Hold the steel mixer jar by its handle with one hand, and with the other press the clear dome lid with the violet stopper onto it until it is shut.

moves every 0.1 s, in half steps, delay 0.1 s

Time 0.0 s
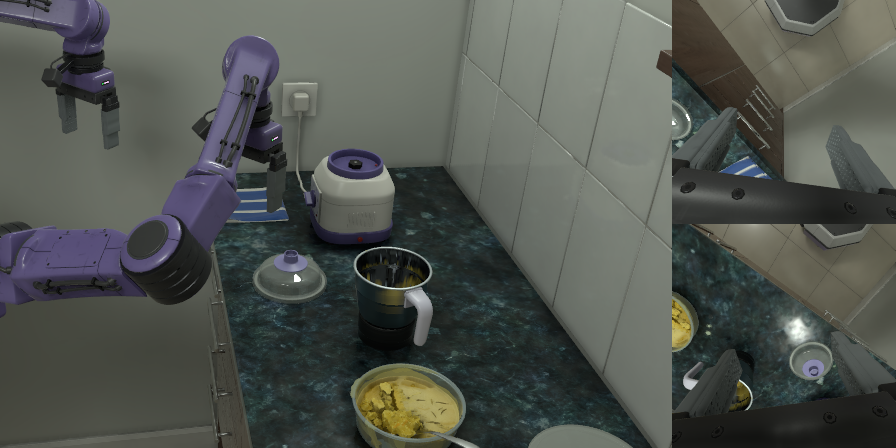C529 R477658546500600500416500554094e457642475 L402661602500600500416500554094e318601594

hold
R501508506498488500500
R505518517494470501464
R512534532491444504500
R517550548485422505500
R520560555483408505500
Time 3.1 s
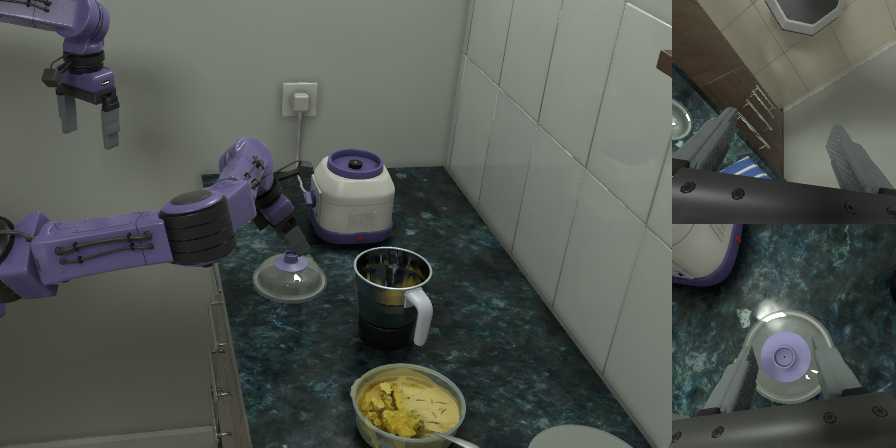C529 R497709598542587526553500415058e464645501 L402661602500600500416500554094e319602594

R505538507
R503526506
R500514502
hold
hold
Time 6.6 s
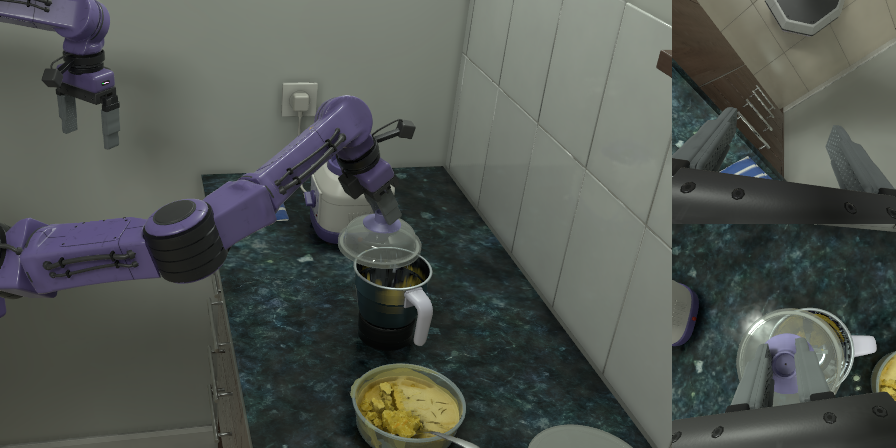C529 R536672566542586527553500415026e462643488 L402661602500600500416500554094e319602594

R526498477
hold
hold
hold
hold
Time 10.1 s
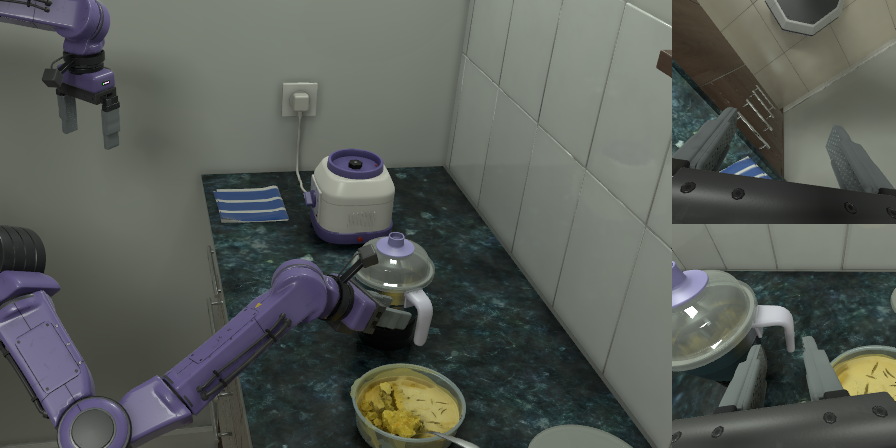C529 R540697530573548548555500417040e437701457 L402661602500600500416500554094e319601594

R505526495
hold
hold
hold
hold
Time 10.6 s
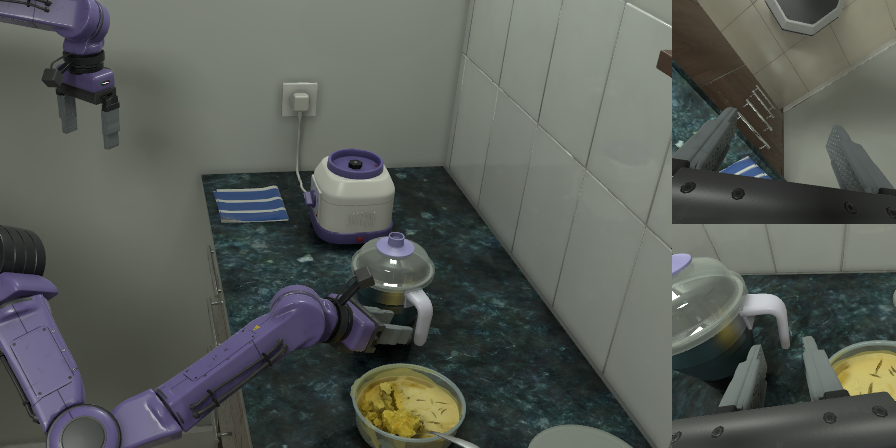C529 R541704529576541550555500417040e433703456 L402661602500600500416500554094e319602594

R514506510
R530514519500502498500
R548524530e542474517
R555528535e551454513
R553526533500502500500e550444509
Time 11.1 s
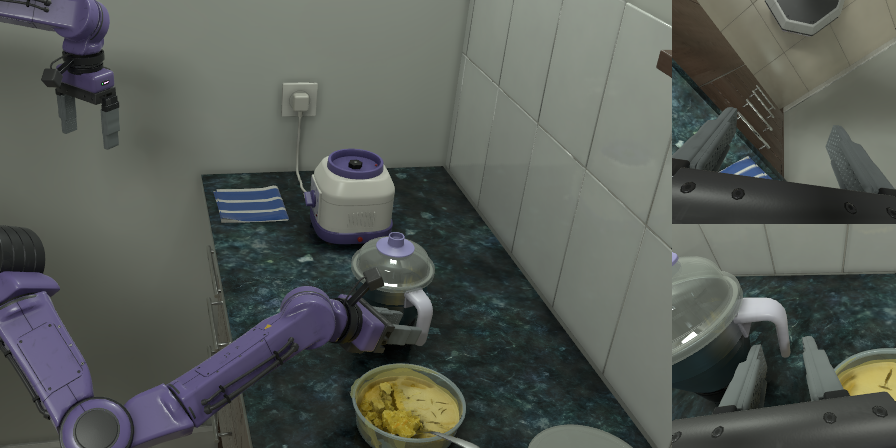C529 R547706533577541550554500416040e436702458 L402661602500600500416500554094e319602594

R541522527e544448508
R527514517e532460507
R516508511e521472504
Re511484502
R502502502
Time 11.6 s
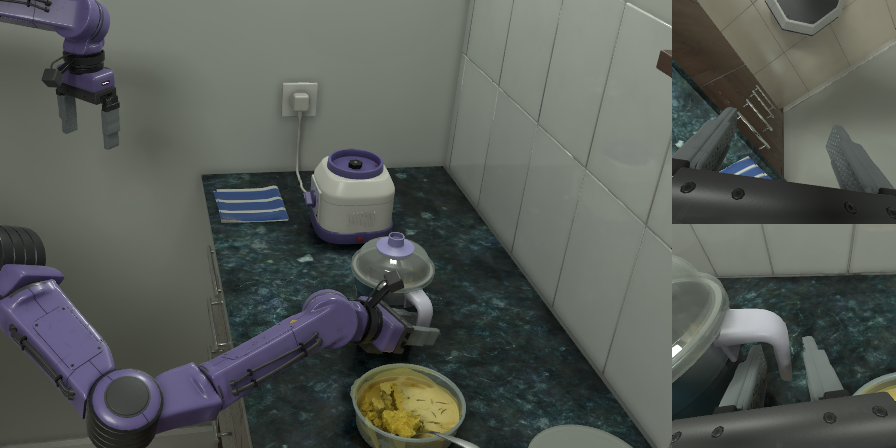C529 R554710538577541549554500416040e445692460 L402661602500600500416500554094e319602594

hold
R500500500500500500461
hold
hold
hold
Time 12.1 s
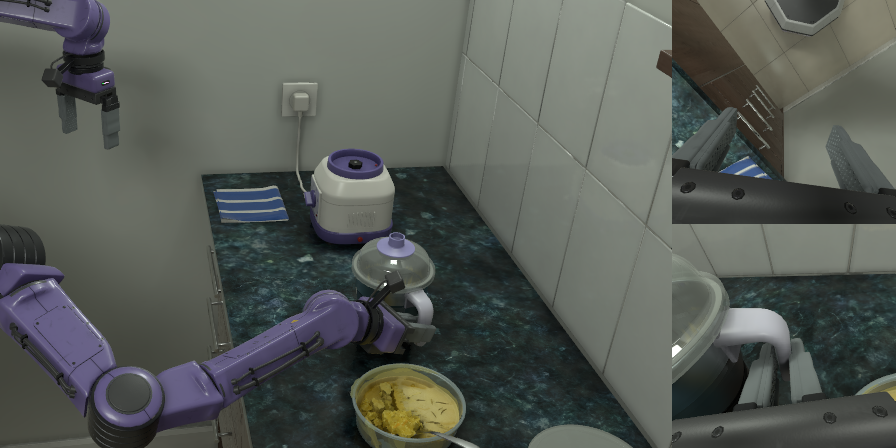C529 R555710538577541549554500416017e446691460 L402661602500600500416500554094e319601594

hold
hold
R488498512 L519502507505506495500
R475498529 L544506517512514488500
R451500555 L574512526520522478500
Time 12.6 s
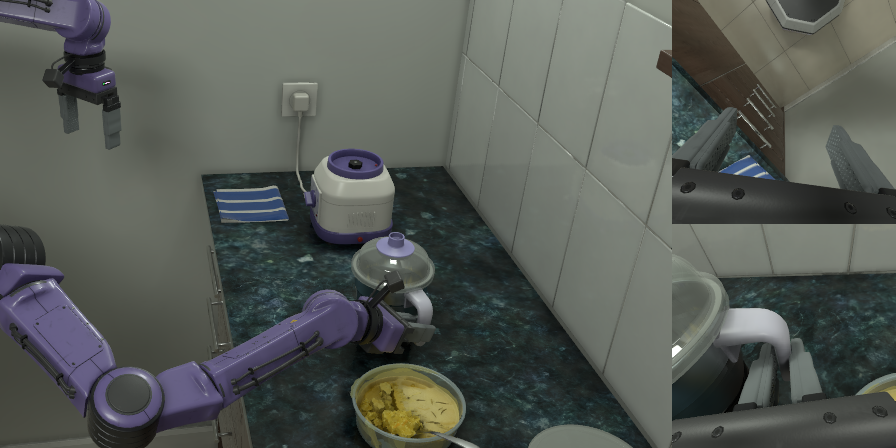C529 R554710538577541549554500416017e445691460 L404661602501600501417500556094e319602594

R434500575 L593514534527528471460
R420500589e505500505 L607514540531532468460
R417498594e515482505 L611514541533534466460
R415500596e527458505 L615512541535534465460
R415500594e539436511 L614512539534534463460
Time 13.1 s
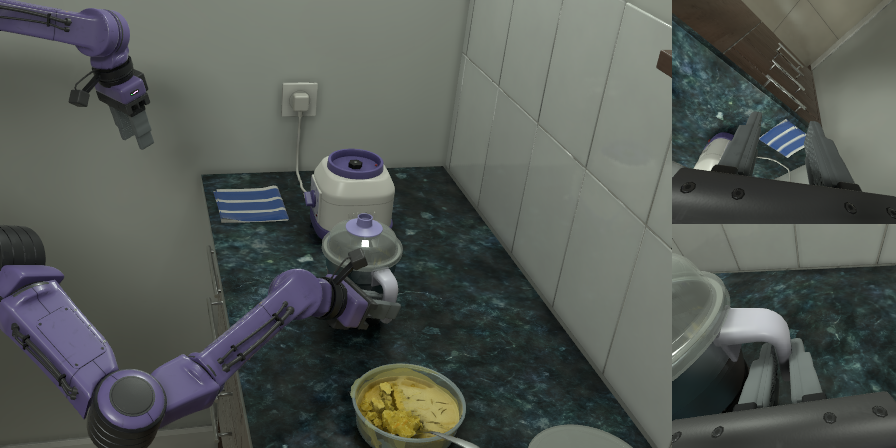C529 R539710555577540549553500415017e445693461 L424664610523595519431503572032e327606593

R415500594e552404521 L614510537530534462483
R415500594e564370538 L609510533528532463500e532536523
R415500596e571330567 L607508532522532462500e530544533
R417500594e564312598 L605508530519530460500e529546536
R417500592 L603506531515530459500e530548531
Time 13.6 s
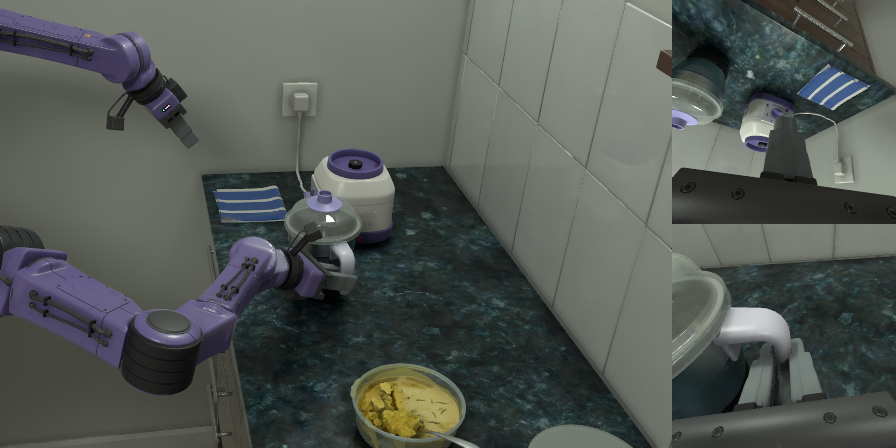C529 R521710575578540549553501415017e456672467 L448667617552581528451501587000e335613596

R415500594 L601506529515530459500e531552527
R413500597 L598506527515530459500e535562526
R415500596 L598506525515530459500
R422502587 L592506524513528461500
R432502575 L581504520512524465500
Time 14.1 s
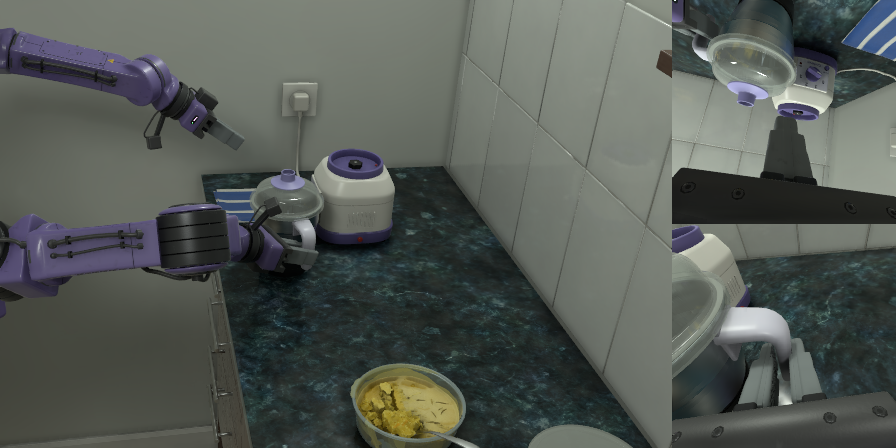C529 R503710594578540549553501415017e463645493 L470668623578559521472503596000e343626603

R447502556 L564502517510520474500
R462500539 L546500510509514480500
R480500522 L526500510
hold
hold
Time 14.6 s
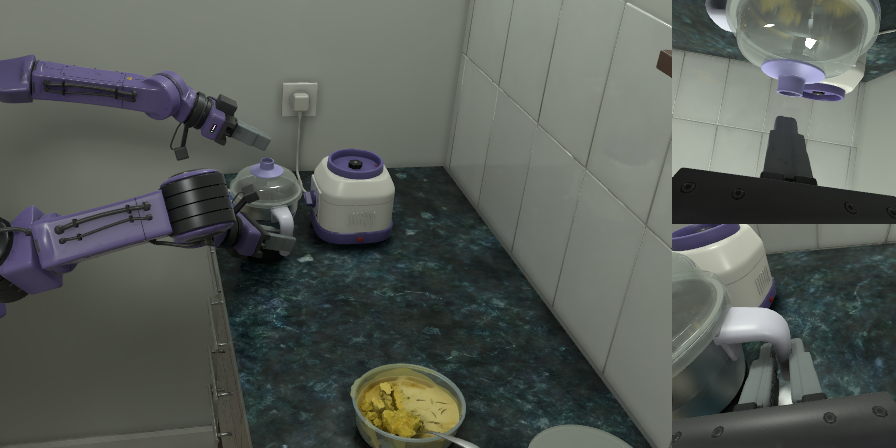C529 R494710604577540549553501415017e462641509 L481669626588545515484500599000e349641605

L500500500500500498500
hold
hold
L503512504
L507524505
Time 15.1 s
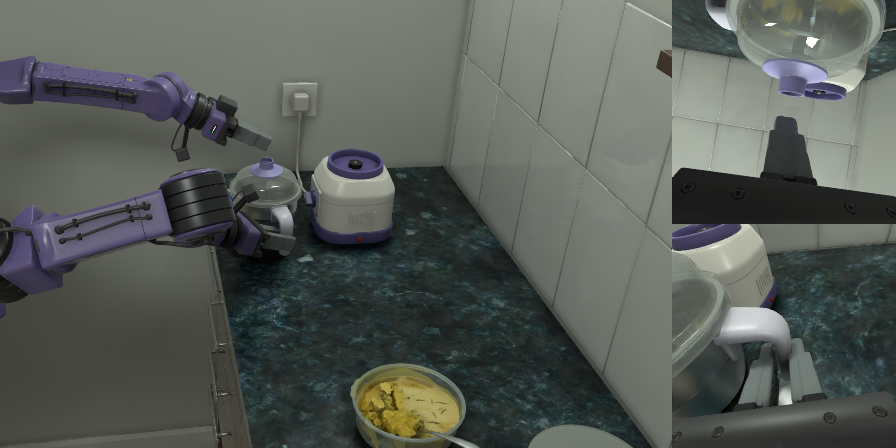C529 R494710604577540549553501415017e462641509 L481669626589544515484500599000e350641605

L507530503
L504526501
L500520502
L498516500
L498514500
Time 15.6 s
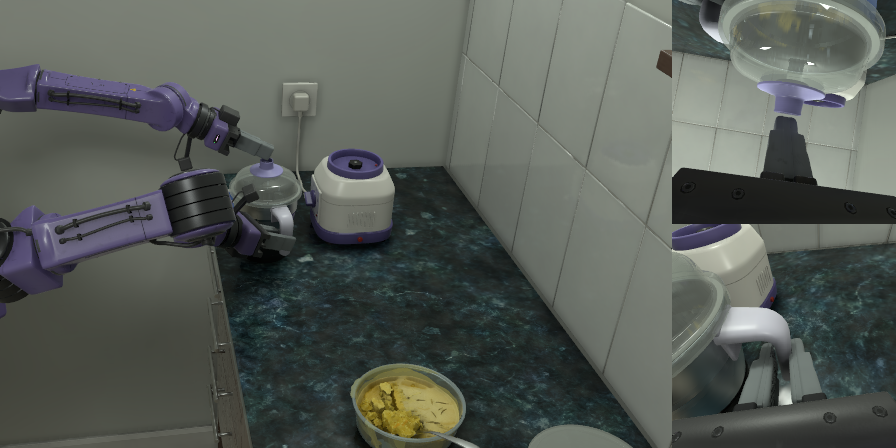C529 R494710604577540549553501415017e462641509 L482675627589544514484500599000e351644605

L498512500
L500514500
L500516500
hold
L500516498498502502500
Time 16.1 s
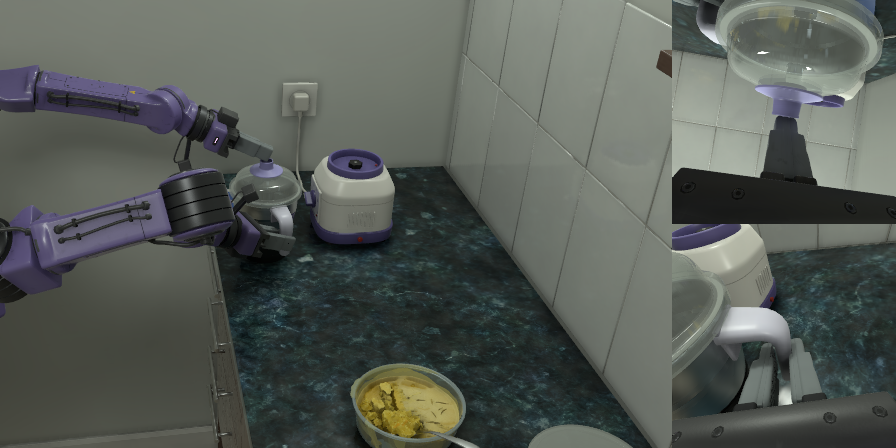C529 R494710604577540549553501415017e462641509 L482675627589543515484500599000e351644605

hold
hold
L502516500
hold
hold
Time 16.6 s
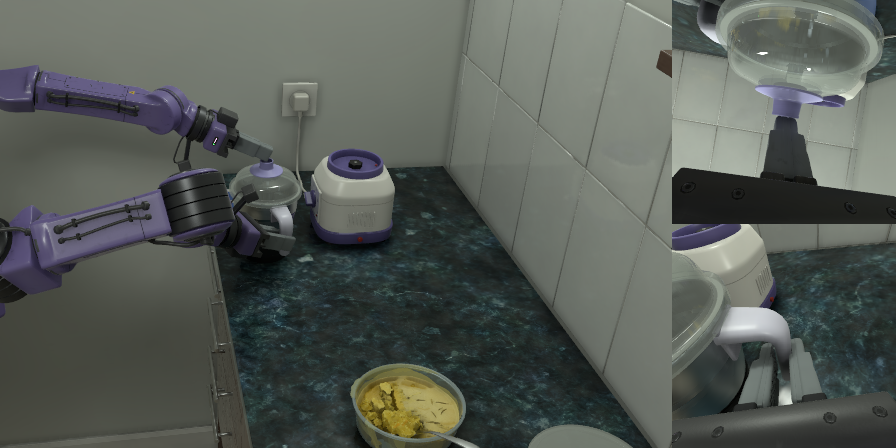C529 R494710604577540549553501415017e462641509 L482675627590542514484500599000e350645606

L500520498
L500524498
L500528498
L502532498
L502536498
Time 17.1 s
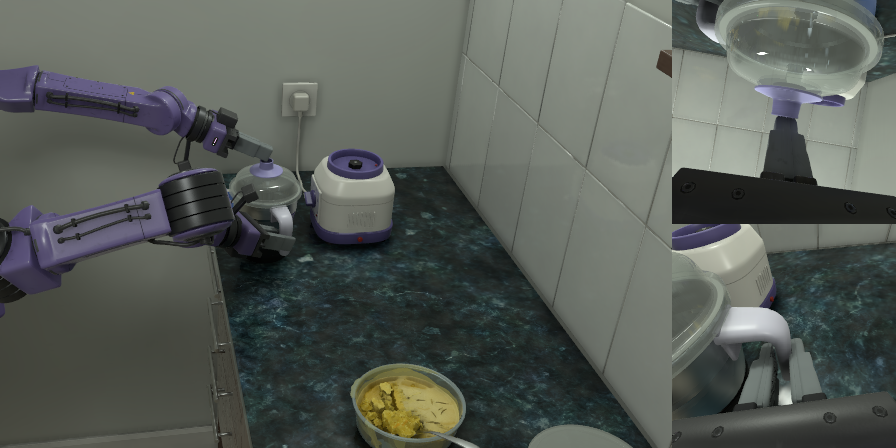C529 R494710604577540549553501415017e462641509 L482675627590541514484500599000e350645606

hold
L502538498
R500500502
hold
hold
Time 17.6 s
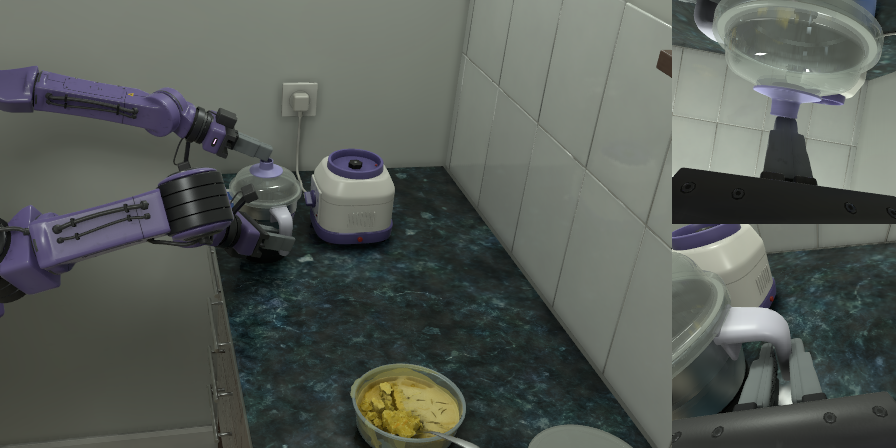C529 R494710604578540549553501415017e462641509 L482675627591540514484500599000e350645606

L503518495
L499496494
L478464492
R502500500 L450432493499500506540
R510500486 L417418490500500502540
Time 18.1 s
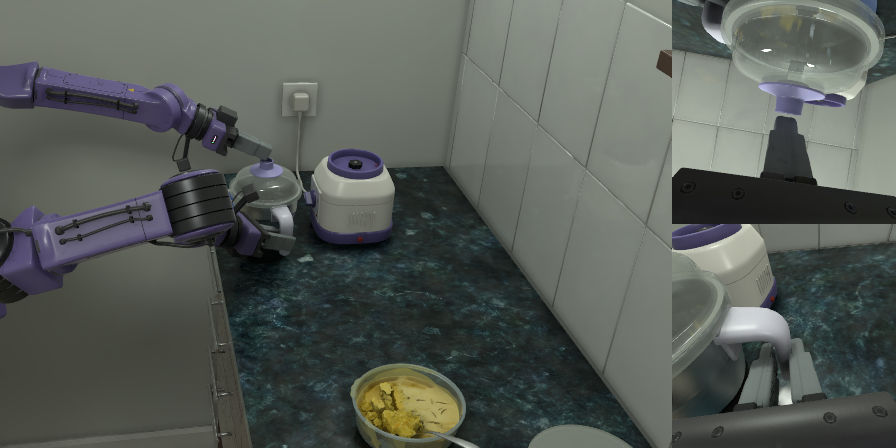C529 R494710604577540550554501416017e462641509 L481673626589543514485500599000e350643606

R521500472 L400430487500500502540
R545500445 L406448486500500500540
R566500423 L427464487498500502540
R581500408 L457480489498500502525
R585500404e492548384 L481490493
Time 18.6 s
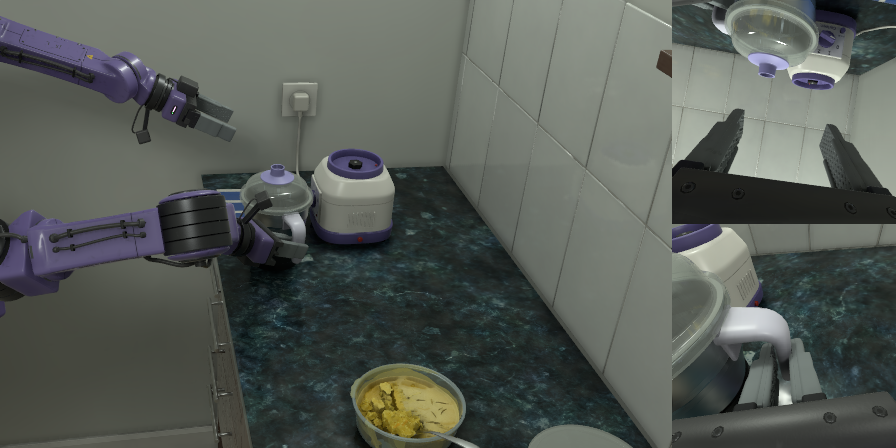C529 R502710595577541550554500416017e463643499 L463659624589543514484500599092e334618606

R583500406e483566383 L493498497500500500500e493496505
R581500406e472608377 Le497500505
R579502409e456662380
R578502411
R581502405
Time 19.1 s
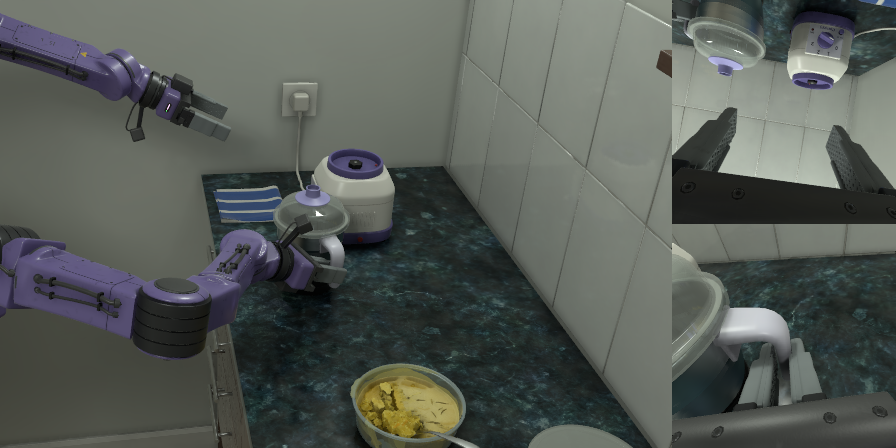C529 R520710576576541550554500416017e459662472 L461659623589543514484500599094e331616606

R582502402
R582500402
R583500404
R581498405
R581498406
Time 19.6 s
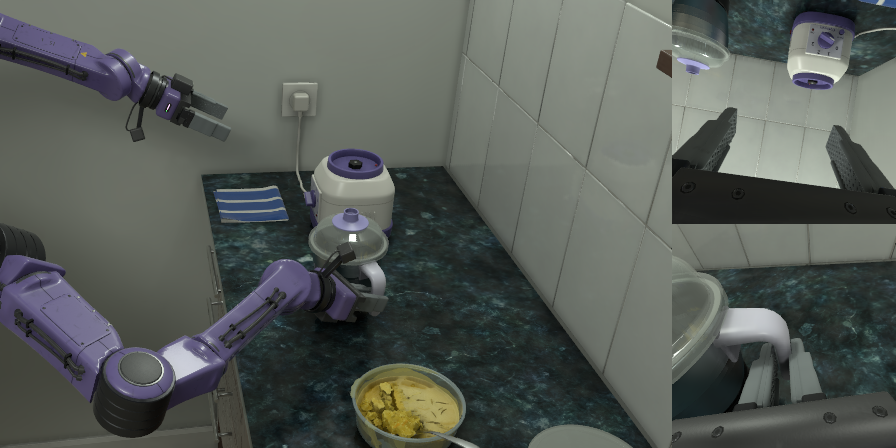C529 R538710556576541550554501416017e449683459 L461659623589544514484500599094e331616606

R574498416
R564498428
R547498445
R533498460
R518498476
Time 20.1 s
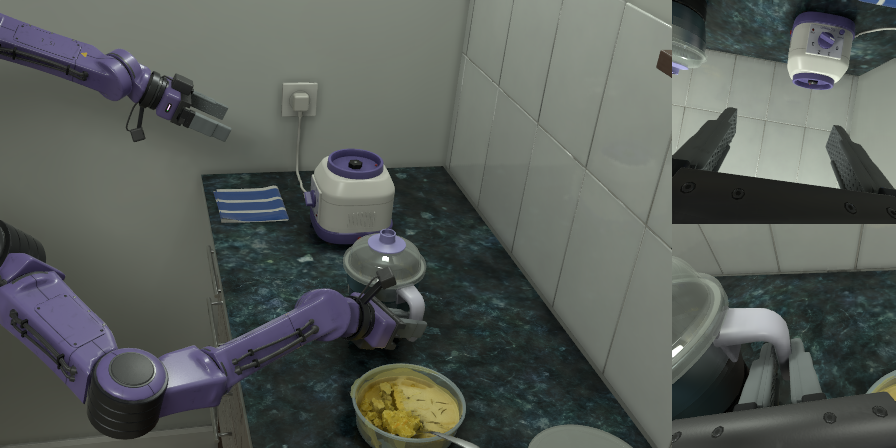C529 R552710540576541550554501416017e447681457 L461659623589544514484500599094e331616606

hold
hold
hold
R500500500498502498522
hold
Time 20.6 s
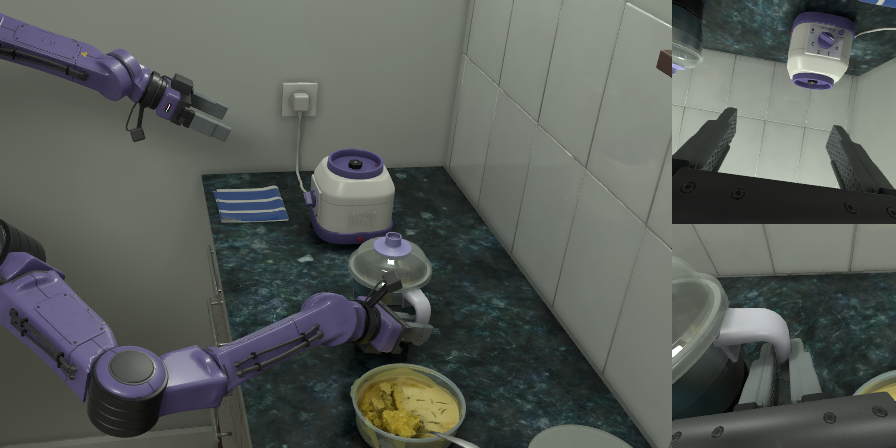C529 R553710538577541550554501416017e447680456 L461659623589544514484500599094e331616606

hold
L500500500
R498498498
R488494492
R475486484
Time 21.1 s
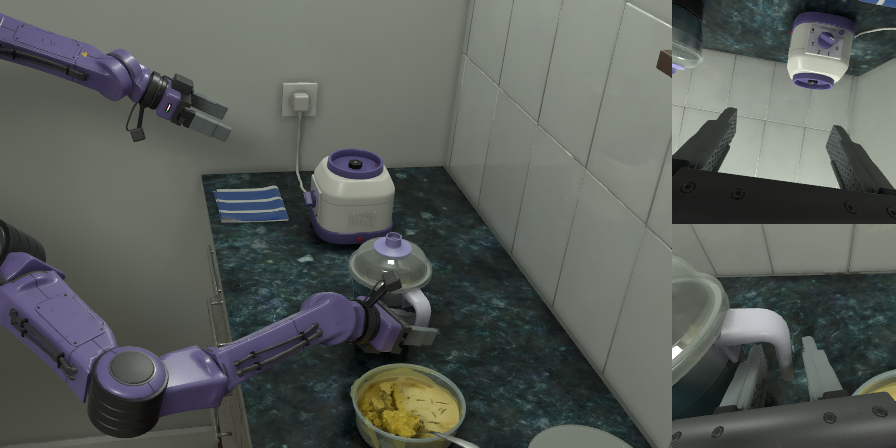C529 R553710538577541549553500415039e447681457 L461659623589544514484500599094e331616606

R450474470
R429458456
R422442451
R427432454
R443434463
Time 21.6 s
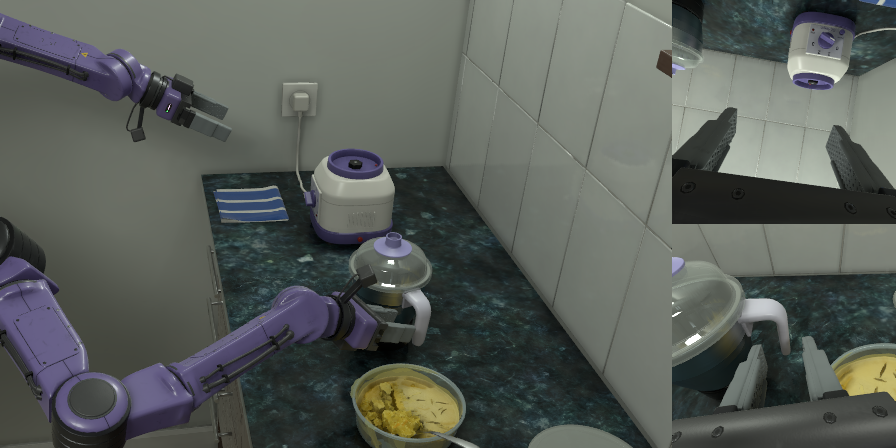C529 R541702530577541548553500415039e437685449 L461659623589544514484500599094e331616606

R457448475
R475468486
R489484494
hold
hold
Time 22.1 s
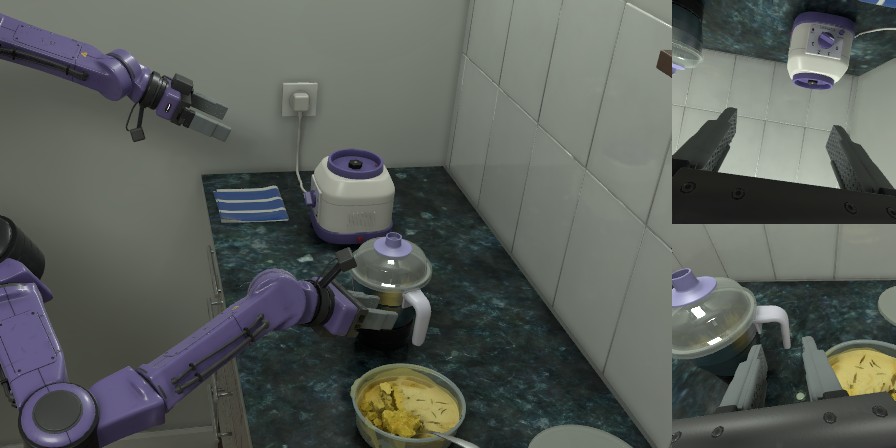C529 R534694525577541548553499415039e430686444 L461659623589544514484500599094e331616606

hold
hold
hold
hold
hold
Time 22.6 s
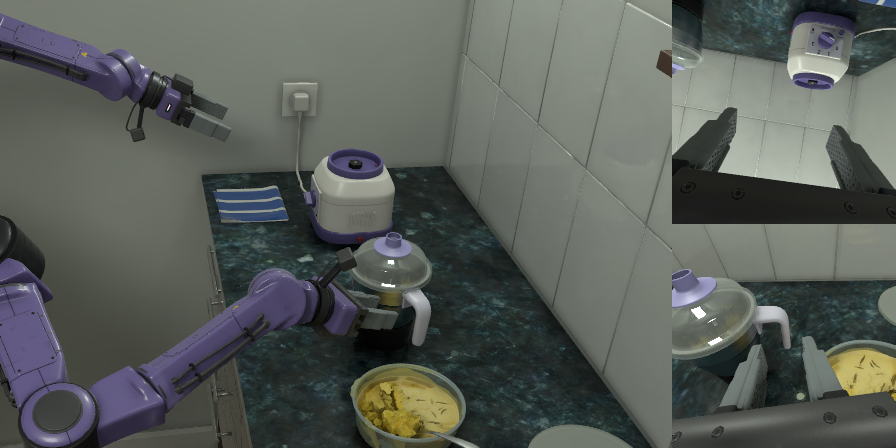C529 R534694525577541549553500415039e430686444 L461659623589544514484500599094e331616606

hold
hold
hold
hold
hold
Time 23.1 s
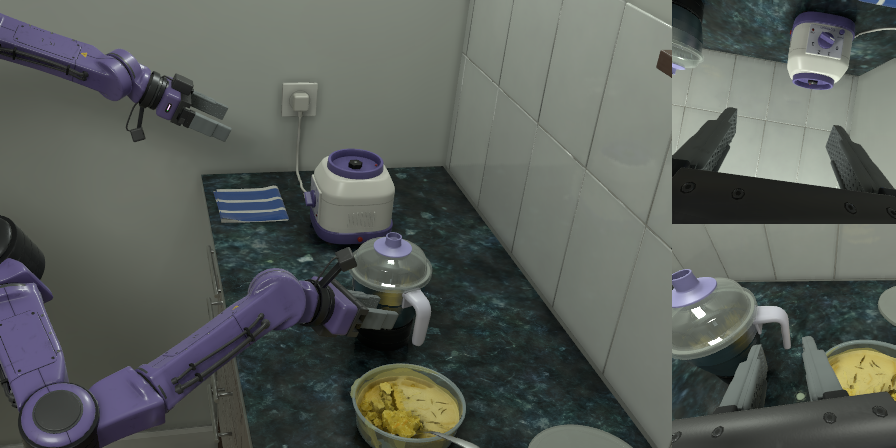C529 R534694525577541549553500415039e430686444 L461659623589544514484500599094e331616606

hold
hold
hold
hold
hold
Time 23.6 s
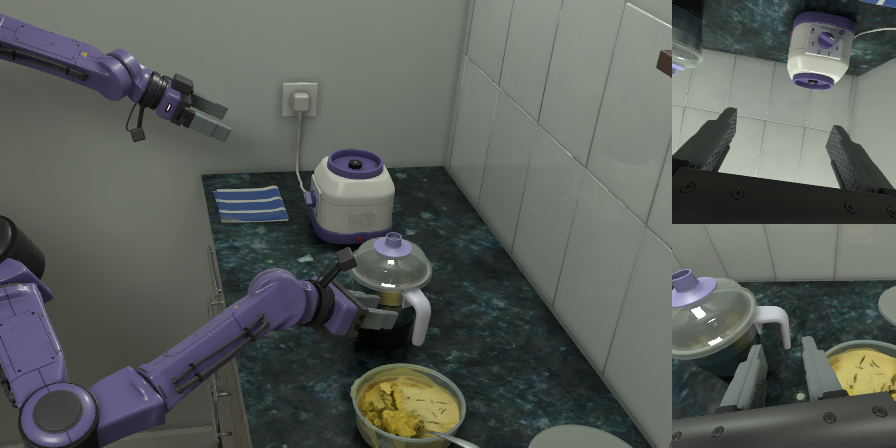C529 R534694525577541549553500415039e430686444 L461659623589544514484500599094e331616606

done
